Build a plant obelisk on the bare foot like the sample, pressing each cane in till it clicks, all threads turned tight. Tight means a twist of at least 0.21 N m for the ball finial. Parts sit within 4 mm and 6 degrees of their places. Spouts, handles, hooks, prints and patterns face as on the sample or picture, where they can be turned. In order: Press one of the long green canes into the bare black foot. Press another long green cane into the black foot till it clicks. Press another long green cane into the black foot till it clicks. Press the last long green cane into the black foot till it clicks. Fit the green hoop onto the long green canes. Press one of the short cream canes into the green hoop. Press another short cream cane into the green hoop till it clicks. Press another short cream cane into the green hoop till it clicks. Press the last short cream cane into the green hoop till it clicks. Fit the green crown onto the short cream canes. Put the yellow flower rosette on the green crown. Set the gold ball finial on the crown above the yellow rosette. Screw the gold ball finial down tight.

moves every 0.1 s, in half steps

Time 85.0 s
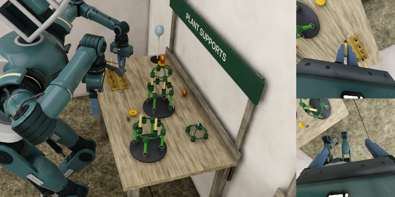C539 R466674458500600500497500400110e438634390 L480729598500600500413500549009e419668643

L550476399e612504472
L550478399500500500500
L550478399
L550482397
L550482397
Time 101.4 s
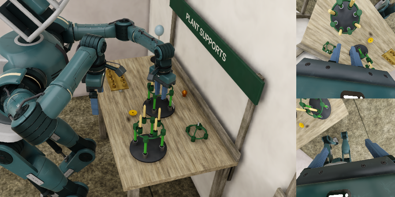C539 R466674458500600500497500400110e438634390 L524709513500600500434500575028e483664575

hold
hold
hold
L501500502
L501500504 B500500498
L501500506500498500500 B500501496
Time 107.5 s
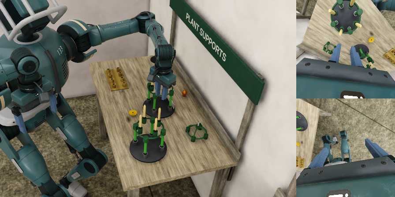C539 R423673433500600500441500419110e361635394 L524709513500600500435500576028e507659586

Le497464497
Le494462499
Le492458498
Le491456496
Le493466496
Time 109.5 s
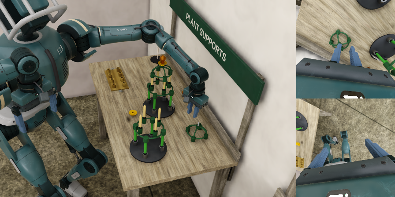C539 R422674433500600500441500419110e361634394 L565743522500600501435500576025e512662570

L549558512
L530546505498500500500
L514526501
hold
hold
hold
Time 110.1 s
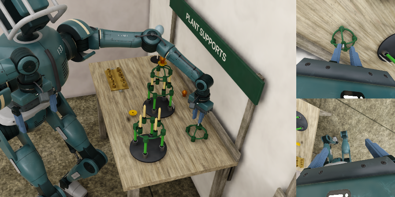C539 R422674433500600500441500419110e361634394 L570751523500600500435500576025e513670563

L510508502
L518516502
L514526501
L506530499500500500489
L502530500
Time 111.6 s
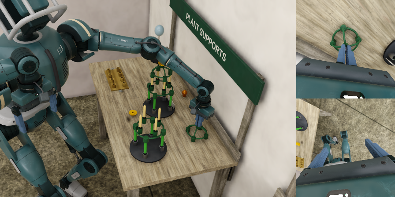C539 R422674433500600500441500419110e361634394 L573759523501600500435500576005e512677558

L500468500e499472512
L498432500e503448521
L495402497500506500500
L485394492500512500500
L479388486500516500500
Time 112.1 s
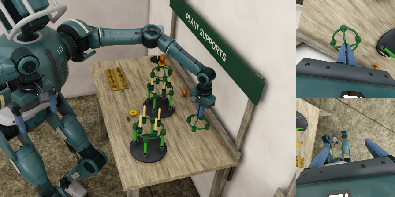C539 R423674433500600500441500419110e361634394 L571739522501600500439501579005e513665564

L469390482500518502500
L459396475500518502500e489442526
L449402471502518500500
L440410469502518500500
L432418465500518502500
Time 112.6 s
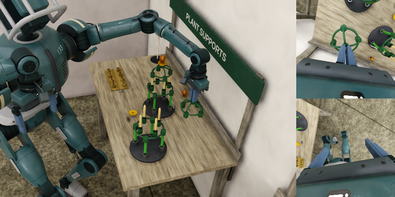C539 R422674433500600500441500419110e361634394 L558713515501600500453500588005e510651572

L425424463500518502500
L419430461500518500500
L411438460500518500500e488464507
L407446461500518502500e489466503
L402454463501518502500e490472500
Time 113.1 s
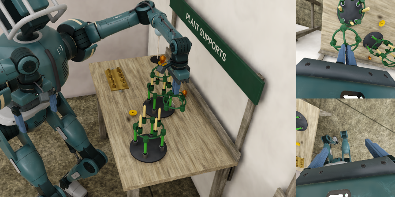C539 R422674433500600500441500419110e361634394 L536697506501600500468500595005e507642575

L399464465501518502500e493478496
L395480466500518502500e493480494
L398498471500518502500
L424522481500514500500
L455536489500510500500
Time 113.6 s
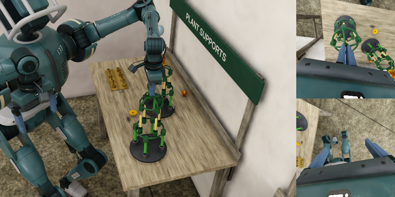C539 R422674433500600500441500419110e361634394 L512696499501600500482500598005e506638574

L481530495500506502500
hold
hold
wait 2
L502502500
L508510500499500498500
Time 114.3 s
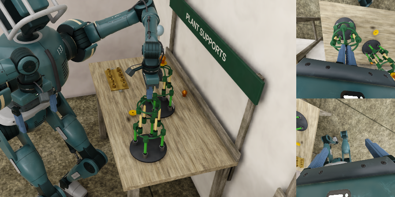C539 R422674433500600500441500419110e361634394 L511699499500600500484500599005e506640573

L515518499
L513528499499500498500
L506534499
L500536500
L500540502
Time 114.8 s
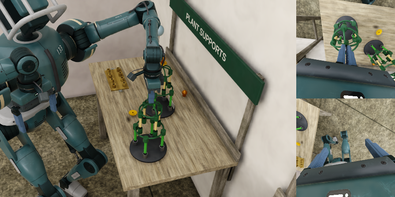C539 R422673433500600500441500419110e361634394 L513704498502600499484501599005e507642573

L501542502
L501534502
L500524502
L500528502
hold
L500530502
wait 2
L500514502
L500502502500502502521
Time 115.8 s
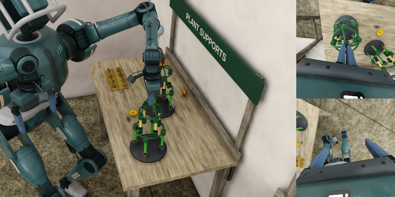C539 R422674433500600500441500419110e361634394 L513706498502600499484501599005e507643573

L500500502
L500498502
hold
L501496502
L500470500
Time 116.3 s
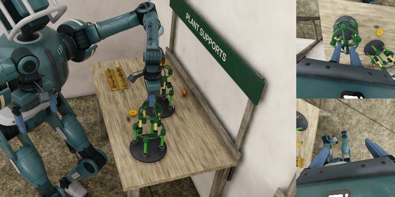C539 R423674433500600500441500419110e361634394 L513706499501600499485501599026e507643574

L497444503500500500536
L489442528
L479460559500502500500
L470496581500504500500e475510578
L466530588502504500500e474528582
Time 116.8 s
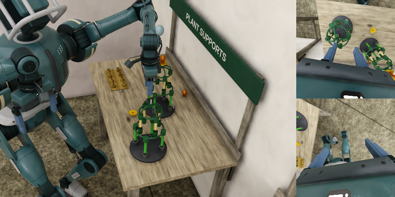C539 R422674433500600500441500419110e361634394 L510696509502600498486502599054e504642585

L467554585502504500500
L470566579501504502500
L471574575501506502500
L474578572
L475580566500504500500
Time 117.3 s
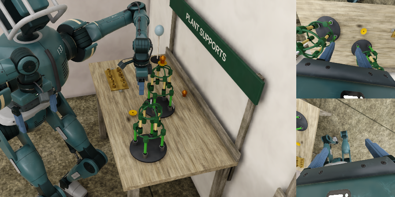C539 R422674433500600500441500419110e361634394 L502713530501600499490501599062e496657605

L477582560500504500500
L477586558502506500500
L478590556
L480592555500504500500
L481592551500504500500
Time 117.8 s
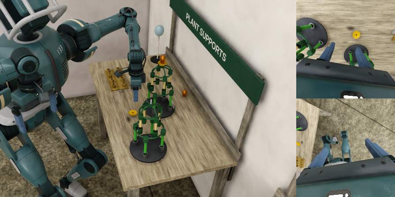C539 R422674433500600500441500419110e361634394 L497736545501600500494500600062e483669618

L482592547500504500500e470510523
L483594545500504500500e482498514
L486596542500504500500e497494503
L487594536500504500500e512496493
L492578525
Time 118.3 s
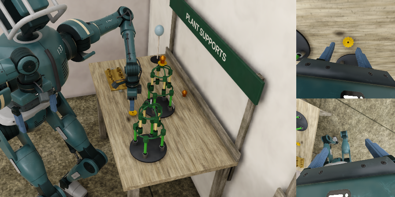C539 R422674433500600500441500419110e361634394 L493761556501600500498500600062e480669621

L495558513500502500500
L499532504
L500512502
hold
hold
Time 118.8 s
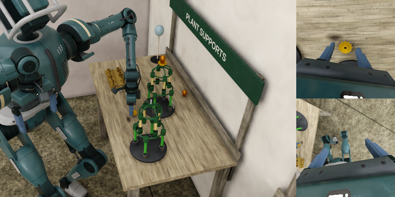C539 R422674433500600500441500419110e361634394 L492769558501600500499500600062e483670618

hold
hold
L500500498
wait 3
L508510502
L516520504502500500489
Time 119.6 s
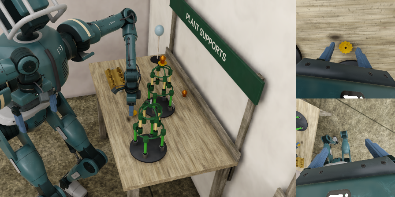C539 R422674433500600500441500419110e361634394 L493769558501600500499500600062e483670618

L512528503
L504528501
L500518500
hold
hold
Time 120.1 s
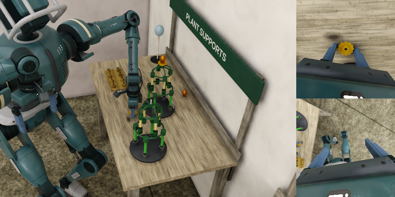C539 R423674433500600500441500419110e361634394 L495775558500600501499499600051e487671615

L500500500500500500487
hold
hold
hold
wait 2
L499468498500502500500
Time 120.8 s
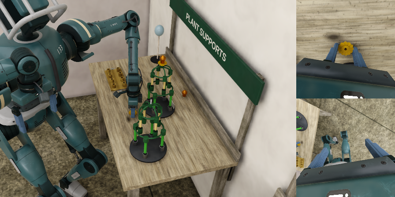C539 R423674433500600500441500419110e361634394 L494774558500600501499499600042e487671615

L501434494
L505406487500506500500
L508396477500508502500
L511392464500508502500
L515394454500508500500
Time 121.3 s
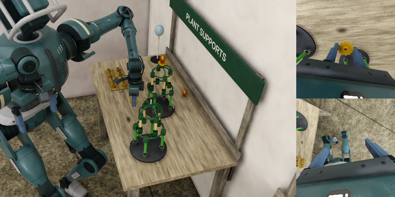C539 R422674433500600500441500419110e361634394 L496749552500600500504500600042e479669621

L519398447502508500500
L521402441502508500500
L522406435500510500500
L523408432500510500500
L524412428500508500500
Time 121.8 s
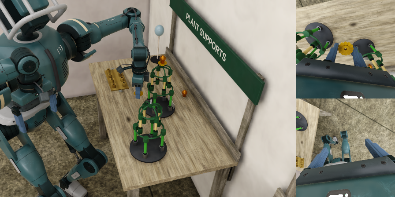C539 R422674433500600500441500419110e361634394 L501724536500600501512499599042e490666612

L525414426500508500500
L525418424500508500500
L526420420500508500500e551454420
L528424418500508500500
L529424415500508500500
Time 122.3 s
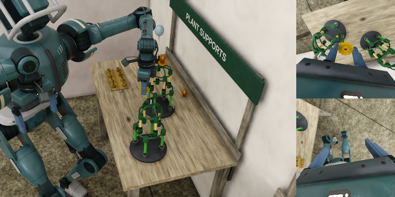C539 R422674433500600500441500419110e361634394 L508703516500600501519499598042e504657592

L530434411500508500500
L530448413498508500500
L524482430498506500500
L515514454498504500500
L509522480
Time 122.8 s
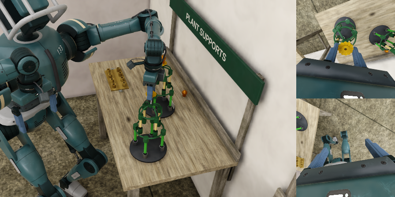C539 R422674433500600500441500419110e361634394 L513697498500600500525500597042e510651573

L504510493
hold
hold
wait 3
L500500502
hold
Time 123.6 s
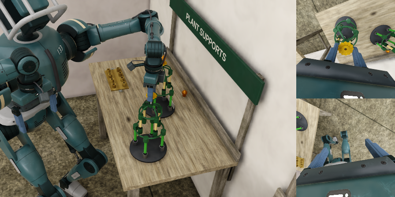C539 R422674433500600500441500419110e361634394 L513697498500600500525500597042e510652573

hold
hold
L500506500
L500512502500498498500
L500520502
L500522500500498500500e500500502
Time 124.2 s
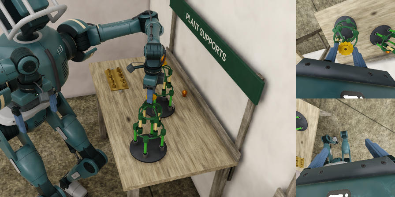C539 R422674433500600500441500419110e361634394 L513700498501600500524500597042e510652573

L500526500
L500524500
L500524500
L500518500
L500510500
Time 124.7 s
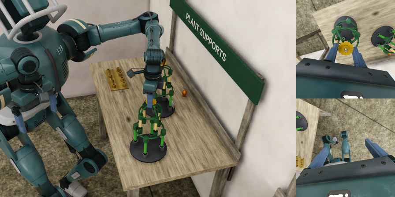C539 R423674433500600500441500419110e361634394 L513706498500600500523500597042e510654573

hold
hold
L500502500500500500520
hold
hold
hold
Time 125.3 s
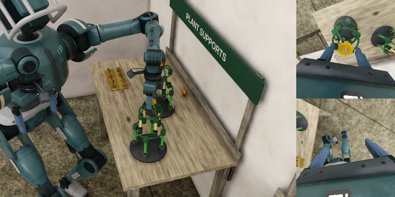C539 R422674433500600500441500419110e361634394 L513706498501600500523500597062e510654573

hold
hold
L501482502
L501452502
L509432521500500500487
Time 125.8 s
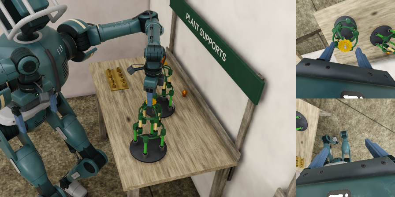C539 R423674433500600500441500419110e361634394 L513700499501600500523500597062e510653573

L520432554
L533450584
L542472599
L549492601e468512579
L553504602
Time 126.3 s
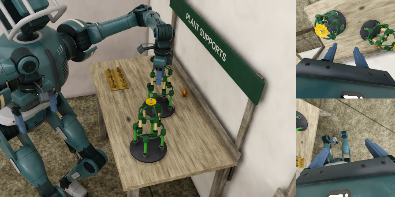C539 R423674433500600500441500419110e361634394 L524691521501600500523500597049e504653590

L556512598
L559520597
L559526595
L559530595
L557534594
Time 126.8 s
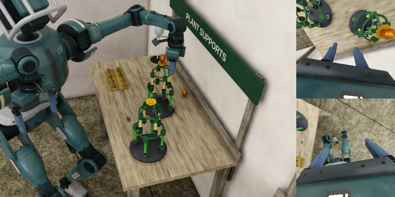C539 R422674433500600500441500419110e361634394 L539697546500600500523500597049e497659604

L557538594500500500500
L552542591
L548548590
L542554591
L536562589
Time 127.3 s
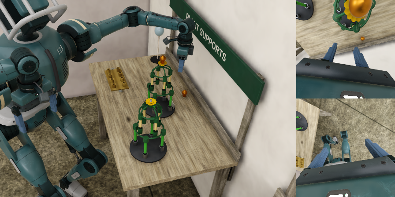C539 R422674433500600500441500419110e361634394 L552710570500600500523500597049e491664611

L528570585
L522580579500500500500
L515588572
L511594563
L514598553
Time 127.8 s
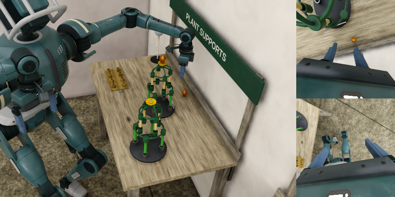C539 R422674433500600500441500419110e361634394 L557732589500600500523500597049e487667615

L517604547
L523606541e529508474
L527602533e543510461
L531590526
L528572519
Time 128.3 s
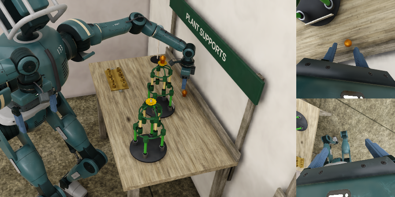C539 R422674433500600500441500419110e361634394 L564757598500600500523500597049e495670606

L519548513
L509522506
hold
hold
hold
hold
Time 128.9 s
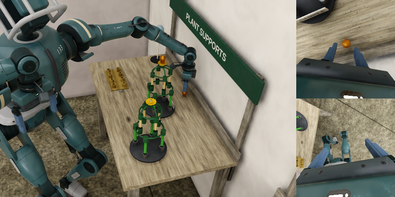C539 R423674433500600500441500419110e361634394 L566762599500600500523500597049e498673602

L501520502
L501542504500500500489
L500552502
L500544502
L500526500
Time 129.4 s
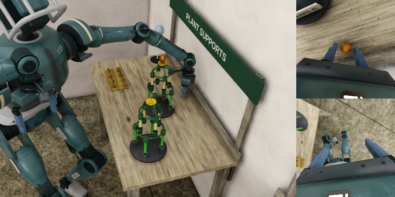C539 R422674433500600500441500419110e361634394 L566772600500600500523500597049e500678598

hold
hold
L500500500500500500460
hold
hold
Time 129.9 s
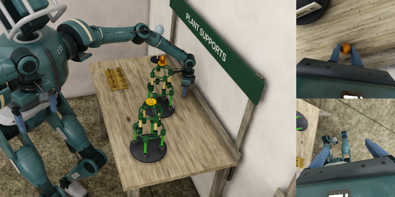C539 R422674433500600500441500419110e361634394 L566772600500600500523500597029e501679597

hold
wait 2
L496472499
L493440496
L482412489
L472404481
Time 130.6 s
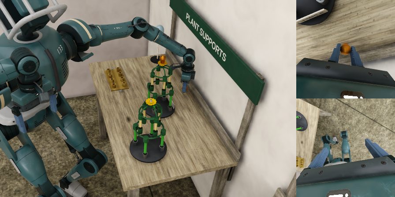C539 R422674433500600500441500419110e361634394 L564762599501600500523500597029e497673604

L469400476
L472398470
L478400464
L483400459
L487402453
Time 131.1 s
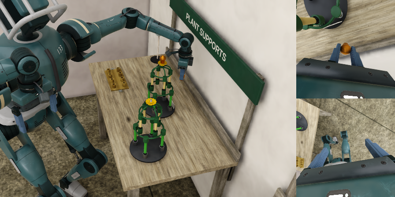C539 R422674433500600500441500419110e361634394 L557735591501600500523500597029e487667615

L488404450
L487410443500496502500
L485414437500492502500
L480418431500482500500
L475424428500472500500
